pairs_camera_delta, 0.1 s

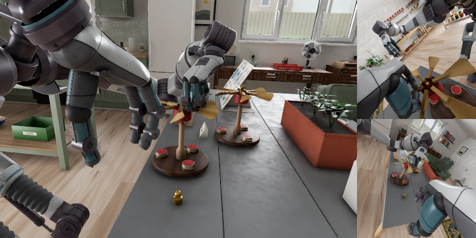R -91 36 345, -3 94 34, 66 -23 72, 63, tips 21 17 153, 34 101 155, 9 100 155. L 52 -23 690, 0 98 21, 50 -18 85, 0, tips 24 -44 133, 28 -71 136, 9 -56 79. Base. Camera 406, 3 -94 -34

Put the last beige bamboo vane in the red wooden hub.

R: position x=+22 y=+25 z=+54 rotation rx=+0.4 ry=-8.6 rz=-3.2 grip=-18 thumb thumb_x=+0 thumb_y=+9 thumb_z=+0 index index_x=+0 index_y=-11 index_z=+0 middle middle_x=+0 middle_y=-11 middle_z=+0 | L: position x=+0 y=-1 z=+0 rotation rx=-0.1 ry=+0.0 rz=+0.0 thumb thumb_x=+0 thumb_y=+0 thumb_z=-1 index index_x=+0 index_y=-1 index_z=-1 middle middle_x=+0 middle_y=+1 middle_z=+1 | base forward=+0 left=+0 turn_left=+0.0
